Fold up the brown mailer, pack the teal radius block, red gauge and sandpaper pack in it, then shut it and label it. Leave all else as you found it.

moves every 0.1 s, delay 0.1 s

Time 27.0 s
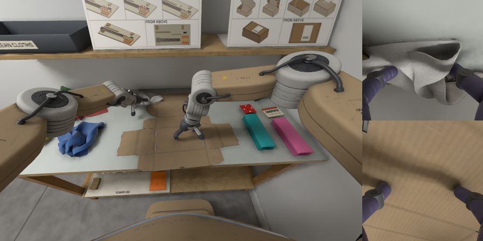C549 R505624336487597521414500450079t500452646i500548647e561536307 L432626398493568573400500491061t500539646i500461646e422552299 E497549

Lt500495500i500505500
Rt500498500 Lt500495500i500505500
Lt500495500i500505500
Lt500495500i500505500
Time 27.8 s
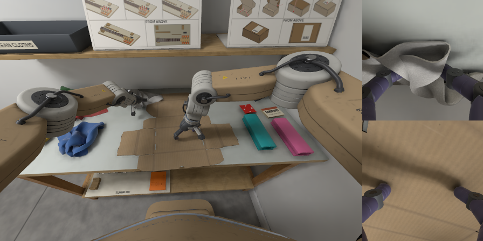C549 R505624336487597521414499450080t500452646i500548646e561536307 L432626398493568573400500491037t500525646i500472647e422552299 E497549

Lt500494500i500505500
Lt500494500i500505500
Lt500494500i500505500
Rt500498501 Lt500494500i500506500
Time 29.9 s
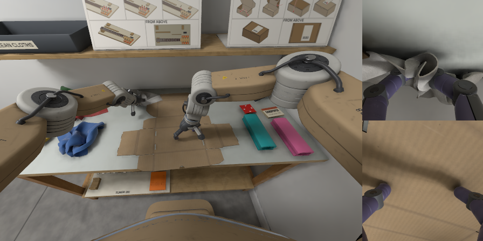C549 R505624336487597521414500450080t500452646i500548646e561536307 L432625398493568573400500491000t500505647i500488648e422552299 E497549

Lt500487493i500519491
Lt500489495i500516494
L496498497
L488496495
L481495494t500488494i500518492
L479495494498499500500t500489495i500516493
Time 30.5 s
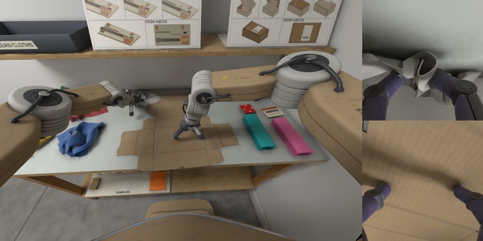C549 R505624336487597521414499450080t500452646i500548647e561536307 L429625397493568573400500491000t500505647i500488648e419551299 E497549

L479496494497499500500i500517493
L478496494497500500500t500487494i500520491e485500497
L478497494497500500500t500486493i500521490
L478498493497500500500t500485492i500524489
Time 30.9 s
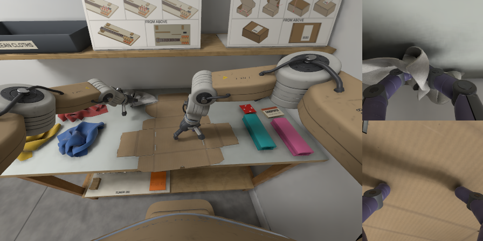C549 R505624336487597521414499449082t500451646i500549647e561536307 L421624395493571570400500491000t500504647i500487648e412549298 E497549

L478497494497500500500t500484492i500526488
L479497494497500500500t500483491i500527487
Ri500499500 L480498494497500500500t500482490i500529486
Rt500499500 L481497494497500500500i500529485
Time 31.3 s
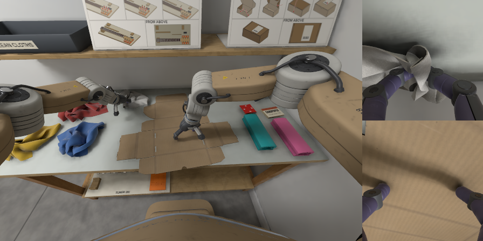C549 R505624336487597521414499449083t500450646i500550647e561536307 L412624393494574567400500491000t500504647i500487648e407548297 E497549

L480497494497500500500
Rt500500501i500498501 L482497495
L488497496498500500500
Rt500501501i500497501 L494498497
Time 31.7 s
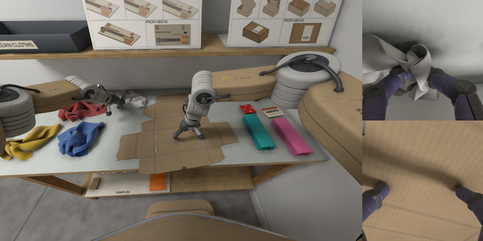C549 R505624336487597521414500449083t500450646i500550646e561536307 L404624392494576565400500491000t500504647i500487648e403547295 E497549

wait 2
Ri500496501
Rt500502501
Ri500495501
hold
Rt500503500
Ri500494501
Ri500493501
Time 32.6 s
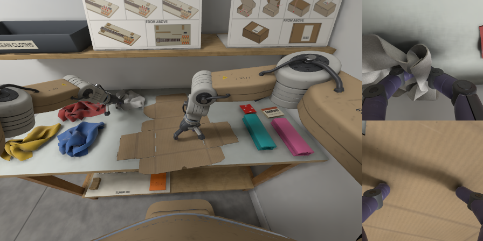C549 R505624336487597521414500449083t500450646i500550647e561536307 L403624391494577564400500491000t500504647i500487648e403547295 E497549

hold
Rt500504500
Ri500492500
R502506498500500500500
Rt500505501i500491500
hold
Rt500506501i500491501
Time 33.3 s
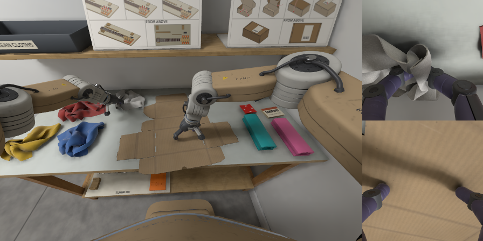C549 R505624335487597521414500449083t500450645i500550646e561536307 L403624391494577564400500491000t500504647i500487648e403547295 E497549

Ri500491501
Rt500507501i500490501
hold
hold
Ri500490501
Rt500507500i500489501
hold
Rt500508500
hold
Ri500488501
hold
hold
Rt500508500
Rt500509500i500488500
Ri500487500
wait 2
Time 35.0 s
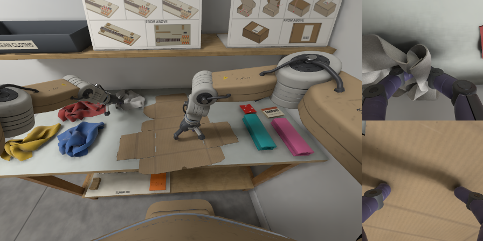C549 R505624336487597521414500449079t500452646i500547646e562536307 L403624391494577564400500491000t500504647i500487648e402547295 E497549

Ri500489501
hold
Ri500490501
hold
Rt500507501
Ri500491501
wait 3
Ri500492500
Rt500506500
L498496498t500477486i500535480
L492493498t500476485i500537478
Ri500493501 L487490498
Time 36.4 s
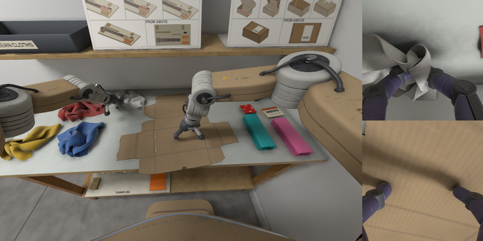C549 R505624336487597521414500449078t500452646i500547646e561536307 L402623391494577564400500491000t500503647i500487648e402547295 E497549

Rt500505500 L485490498
L489493498t500481488i500532482
Lt500498495i500515492
L500497499t500515499i500495498
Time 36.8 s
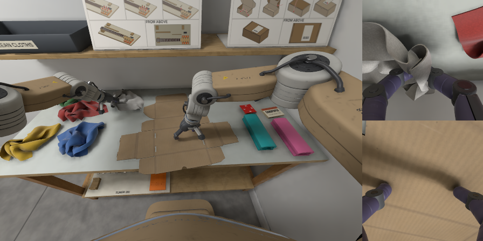C549 R505624336487597521414500449078t500452646i500547647e562536307 L397620391494577564400500491000t500504647i500487648e400545294 E497549

Ri500494501 Lt500519500i500488499
Rt500504501 Lt500520501i500484501
Lt500509500i500490501
Lt500502500i500497500
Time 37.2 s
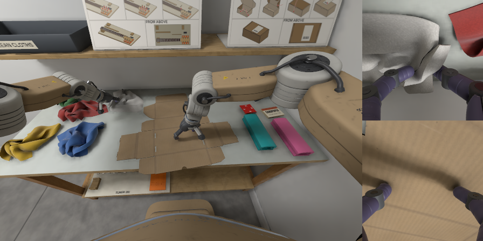C549 R505624336487597521414499449078t500452646i500547647e562536307 L397620391494577564400500491027t500523646i500479646e400545294 E497549

Ri500495501
Rt500504500
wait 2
Rt500503500i500496500
hold
L501498498
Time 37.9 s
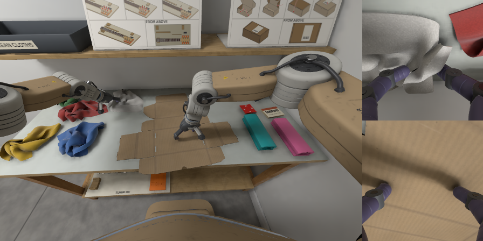C549 R505624336487597521414499449078t500452646i500547647e562536307 L397620391494577564400500491032t500525646i500476646e400545294 E497549

L501498497
Ri500497501
hold
hold
Rt500502501 L505481487t500504500i500496500
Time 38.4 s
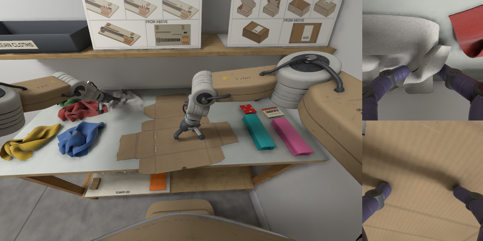C549 R505624336487597521414500449078t500452646i500547646e562536307 L397620391494577564400500491032t500525646i500476646e399545294 E497549

Ri500497501 L511465475e471467485
L521464467498500499500e477466486
Ri500498501 L531476466494499498500e491474491
L539487468492499497500e503482500
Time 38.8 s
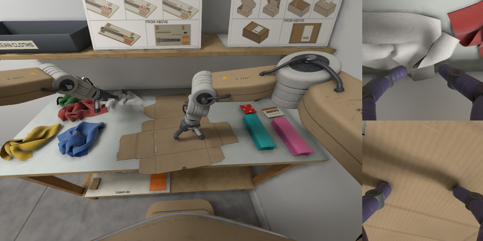C549 R505624336487597521414500449078t500452646i500547646e562536307 L401610383494577564400500490039t500528646i500472646e390534289 E497549

L544493469491499497500
Rt500501500i500499501 L545496469490499497500
L546497468490498497500
L545497469490498498500
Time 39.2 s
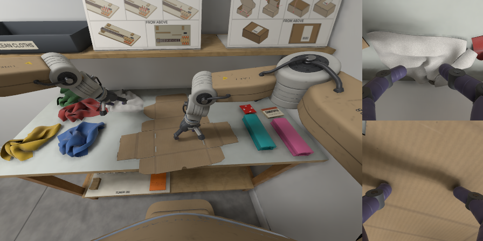C549 R505625336487597521414500449078t500452646i500547647e561536307 L417607370496584554401503489040t500529646i500472646e392528289 E497549

L545497469490499498500
L545497469490499497500
Ri500500501 L543498470490498497500e525493509
L528498480
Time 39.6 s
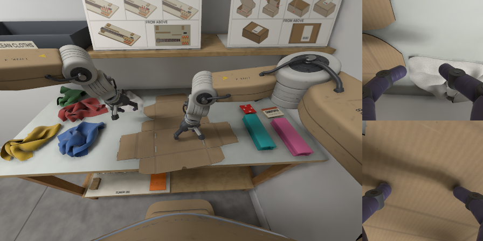C549 R505625336487597521414499449078t500452646i500547647e561536307 L435606357498590543401505486040t500529646i500472646e399526293 E497549

Rt500500501
hold
Ri500500501
hold
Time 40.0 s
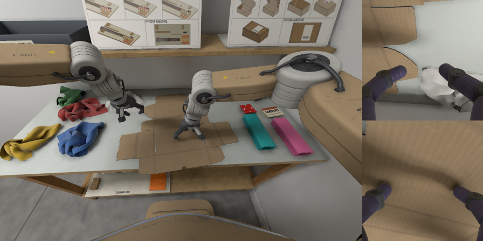C549 R505624336487597521414500449078t500452646i500547647e561536307 L442606352499592538401505484040t500529646i500472646e404524294 E497549

L502499499
Rt500499500i500501501 Lt500502501i500498501
Lt500513504i500487504
Lt500527504i500471504
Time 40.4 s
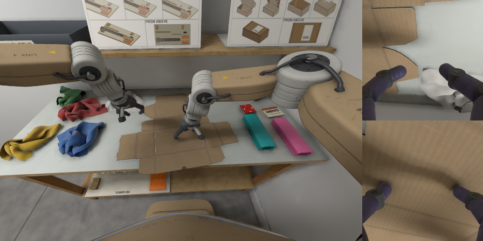C549 R505624336487597521414500449078t500452646i500547647e561536307 L442606352499592538401505484043t500530647i500471647e404524294 E497549

Ri500502500 Lt500537500i500463500
Lt500532496i500467496
Rt500499500
hold
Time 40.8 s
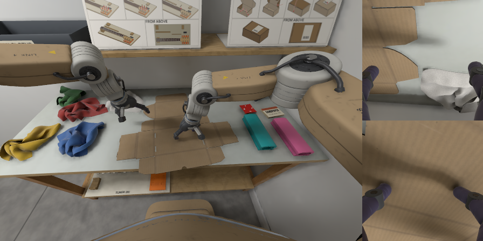C549 R505624336487597521414500449078t500452646i500547646e561536307 L442606352499592538401505484123t500570647i500431648e404524294 E497549

Rt500498500i500502501 Li500497499
hold
Ri500503501 L501500499t500488500i500512500
L502502500t500487500
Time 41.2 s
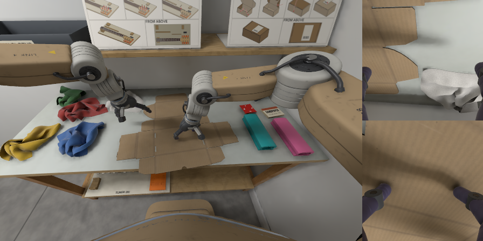C549 R504624336487597521414499449078t500452646i500547646e561536307 L442606352499592538401505484126t500574646i500427647e404524294 E497549

L503504500t500489499i500511499
L504505499t500493499i500510499
Rt500498501i500504501 L504505499t500495500i500511500
L504505499t500495500i500512500
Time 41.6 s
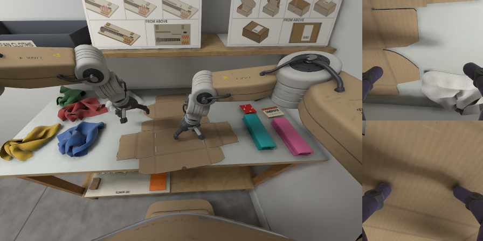C549 R505624336487597521414499449078t500452646i500547646e561536307 L443608352499592538401505484099t500559646i500443646e404525295 E497549

L503504499t500494500i500513498
L503504499t500493500i500512494
Rt500497500 L503504500t500492500i500513488
Ri500505500 L504505500t500492499i500512486
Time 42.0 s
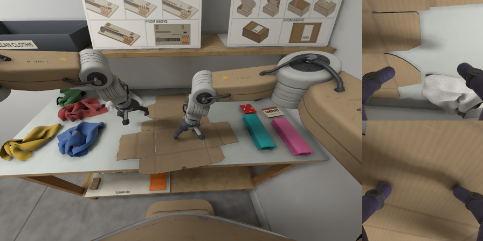C549 R505624336487597521414500449078t500452646i500547647e561536307 L444611352499592538401505484075t500551646i500460643e405526295 E497549

L504505499t500492496i500510490
L504505499t500492492i500503495
Rt500496500 L503504499t500491489i500503499
L503504499t500488488
